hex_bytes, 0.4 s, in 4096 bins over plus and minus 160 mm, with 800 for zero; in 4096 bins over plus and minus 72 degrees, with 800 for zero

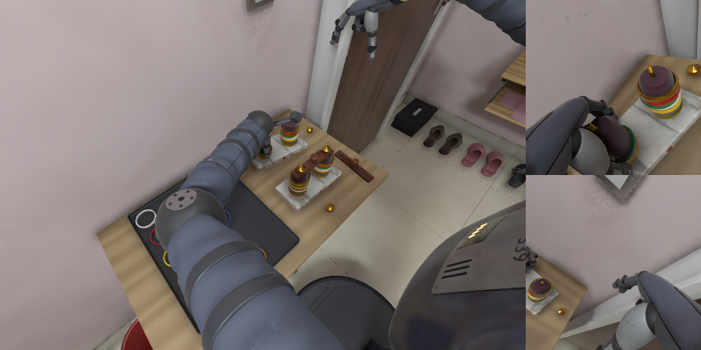R 226 322 630, 0 100 0, -65 0 76, 96, tips 15 -12 123, 24 105 124, 6 106 125, -10 40 66, -22 39 60. L -16 586 530, 10 99 3, 27 0 -96, 64, tips 15 -7 124, 24 -86 125, 6 -86 125, -10 -41 62, -22 -40 56. Base. Camera 645, -3 82 57, 100 3 0

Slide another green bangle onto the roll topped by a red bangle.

8008008008008008000008008008008008008008008008008008008008008008008358104CC8008008005528008008007F47FD80080080080080081083A7FC801814800800800
